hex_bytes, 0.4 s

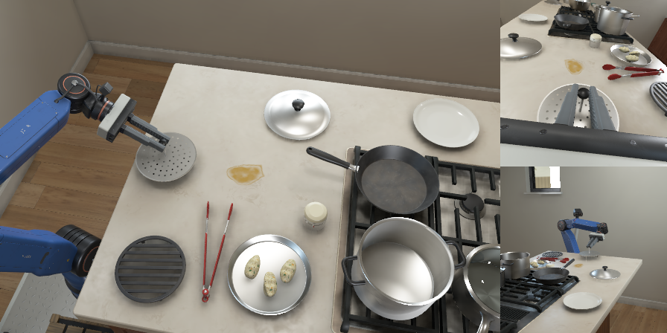R -259 1007 783, 85 42 -30, -33 0 -94, 21. Camera 2017, -1 82 57, 100 1 0

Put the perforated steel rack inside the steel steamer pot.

9DF816772800800800FFD
